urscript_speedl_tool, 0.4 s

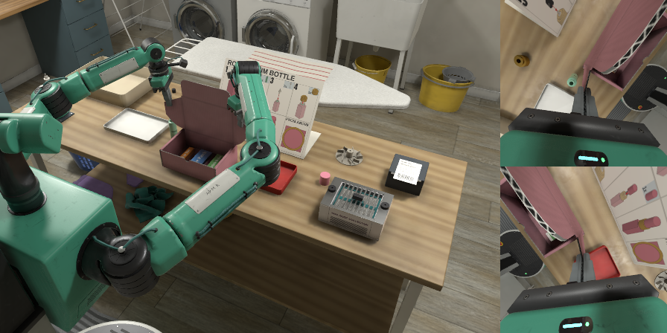R -34 846 1229, -10 99 11, 74 0 68, 2. L -306 847 1367, 14 99 -2, -11 0 -99, 2. Base. Camera 1045, 0 65 76, 100 1 0

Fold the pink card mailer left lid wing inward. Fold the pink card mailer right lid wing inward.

speedl(in_tool([0.005, -0.036, 0.001, -0.10, 0.00, 0.71]), a=5) # right
rq_move(255) # right
speedl(in_tool([0.005, 0.035, 0.001, 0.11, 0.01, -0.70]), a=5) # left
rq_move(255) # left
set_base([0.000, 0.000, 0.000])
